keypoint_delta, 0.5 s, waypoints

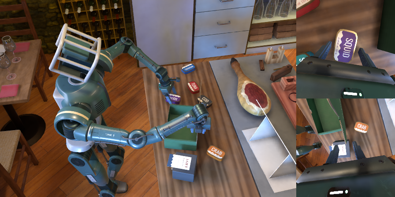R 168 1260 973, 3 97 25, 99 1 -14, 44. L 65 1506 1452, 32 94 -11, -36 1 -93, 85. Base. Camera 2381, -5 72 69, 100 7 0

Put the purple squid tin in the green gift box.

R500500500 L500500500523499559478501442 B500500500
